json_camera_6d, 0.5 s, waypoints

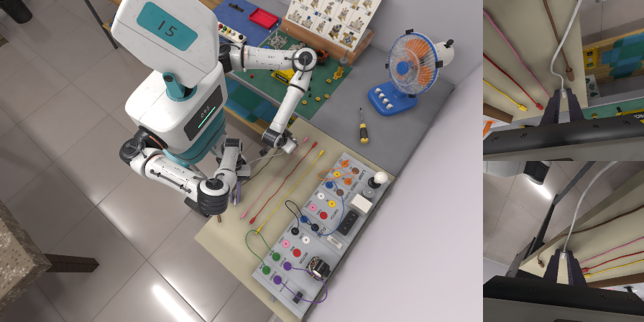R -28 165 1109, 2 85 53, 100 2 -7, 18. L 237 -94 1205, 47 -3 88, -67 -67 34, 18. Base. Camera 1096, -6 -40 -91
{"right": {"position": [-0.028, 0.165, 1.109], "rotation": [0.075, -0.526, 0.847, 0.997, 0.024, -0.074], "gripper": 0.018}, "left": {"position": [0.237, -0.094, 1.205], "rotation": [-0.576, 0.746, 0.335, -0.667, -0.665, 0.335], "gripper": 0.018}, "base": [0.000, 0.000, 0.000]}

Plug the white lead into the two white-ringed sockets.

{"right": {"position": [-0.028, 0.164, 1.106], "rotation": [0.077, -0.529, 0.845, 0.997, 0.023, -0.077], "gripper": 0.000}, "left": {"position": [0.237, -0.095, 1.202], "rotation": [-0.576, 0.746, 0.334, -0.667, -0.665, 0.335], "gripper": 0.000}, "base": [0.000, 0.000, 0.000]}
